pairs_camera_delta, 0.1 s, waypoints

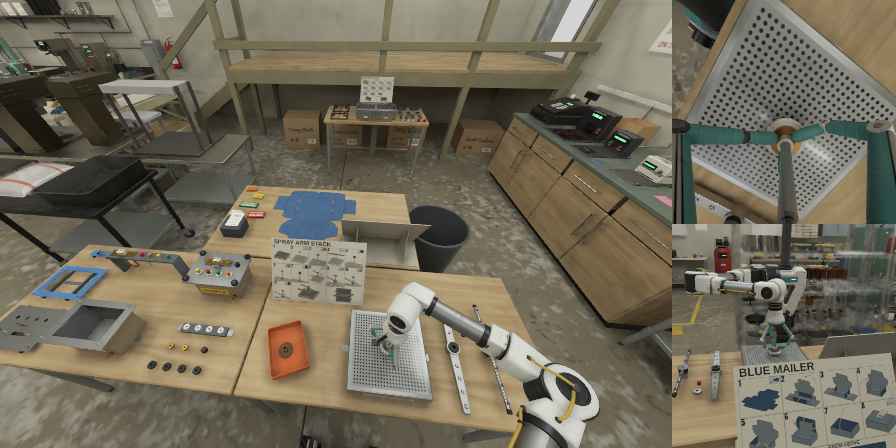R 195 465 841, 1 73 68, 2 -68 73, 22, tips 0 -16 166, 16 8 167, -16 9 167. Base. Camera 981, 0 -73 -68

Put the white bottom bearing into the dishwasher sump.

position x=+0 y=-1 z=+0 rotation rx=+0.0 ry=-0.4 rz=-0.4 grip=+5 thumb thumb_x=+0 thumb_y=-4 thumb_z=+0 index index_x=+3 index_y=+3 index_z=+0 middle middle_x=-3 middle_y=+2 middle_z=+0 | base forward=+0 left=+0 turn_left=+0.0
